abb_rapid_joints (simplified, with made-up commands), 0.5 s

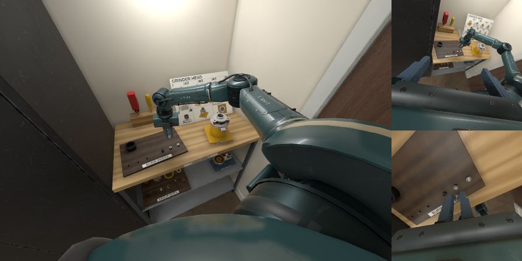R joints 86 37 -101 74 -89 76 69, 553 -243 110, 0 0 -100, -53 -85 0, 15. L joints 115 64 -41 120 -59 91 44, 295 182 587, 54 -59 -60, -60 -77 21, 110. Torso joints 486. Base. Head -38 42. Camera 95 -52 570, 58 -46 -67, -62 -78 0
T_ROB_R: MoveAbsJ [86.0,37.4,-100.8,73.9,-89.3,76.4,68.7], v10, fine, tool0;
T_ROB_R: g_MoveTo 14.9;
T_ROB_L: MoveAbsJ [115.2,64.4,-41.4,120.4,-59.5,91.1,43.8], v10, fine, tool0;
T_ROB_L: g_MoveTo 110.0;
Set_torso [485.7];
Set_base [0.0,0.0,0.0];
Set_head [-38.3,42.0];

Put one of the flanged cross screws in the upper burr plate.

T_ROB_R: MoveAbsJ [90.2,50.4,-100.5,74.0,-87.0,80.5,53.4], v300, fine, tool0;
T_ROB_R: g_MoveTo 10.1;
T_ROB_L: MoveAbsJ [114.8,64.7,-41.4,120.9,-59.5,90.7,43.8], v10, fine, tool0;
Set_torso [488.1];
Set_base [0.2,0.2,0.0];
